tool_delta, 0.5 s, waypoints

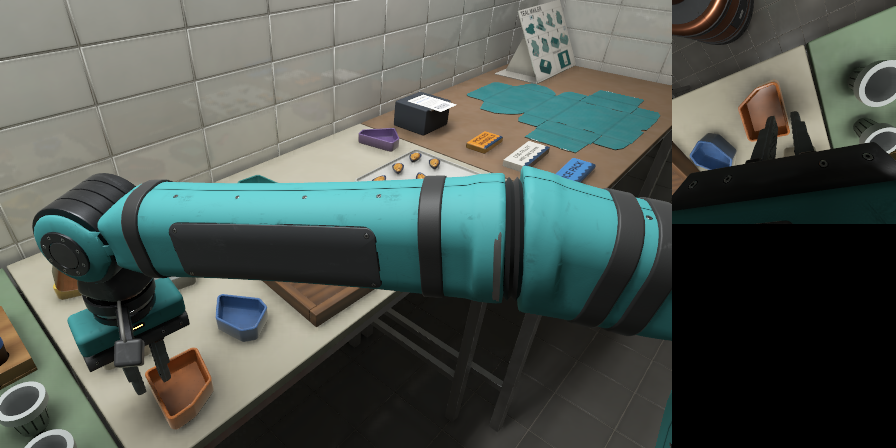R -226 481 367, 0 100 0, -79 0 -61, 20. Camera 539, 0 57 82, 100 0 0

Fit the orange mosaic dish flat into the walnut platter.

R500500530500500501500
